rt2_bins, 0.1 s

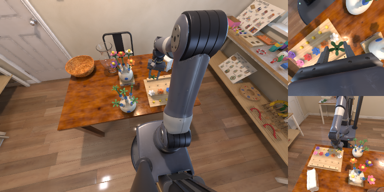R 461 15 214, -19 14 -97, 27 96 9, 47. Base. Head -8 60. Camera 8 145 745, 50 -7 -86, -13 -99 0

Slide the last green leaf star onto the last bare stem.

0 124 145 137 129 131 123 165 128 128 128 128 128
